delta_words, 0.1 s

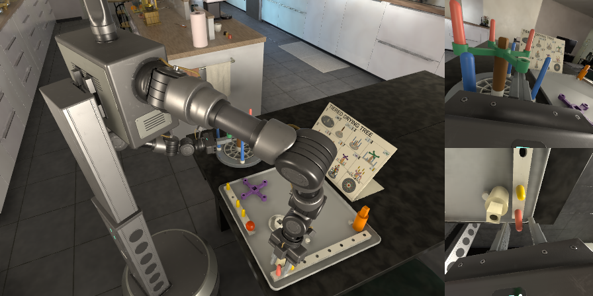R 144 886 448, -20 96 -17, 63 0 -77, 39. L -10 826 1061, 98 0 21, 21 0 -98, 0. Base. Camera 1753, -3 64 77, 100 5 0

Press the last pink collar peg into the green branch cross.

R left 1 down 11 tipaway 0 L left 1 tipaway 0 open 1
